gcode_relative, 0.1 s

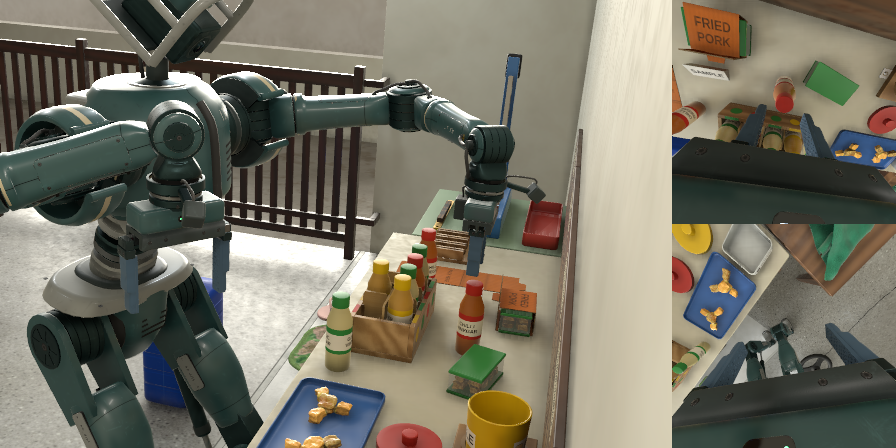R 359 -312 259, -1 -1 -100, -35 -94 1, 110. L 545 222 172, -1 0 -100, 27 -96 0, 48. Base. Camera 1011 -1000 703, -49 80 -35, 84 54 5

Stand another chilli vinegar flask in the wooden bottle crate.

G4 P0
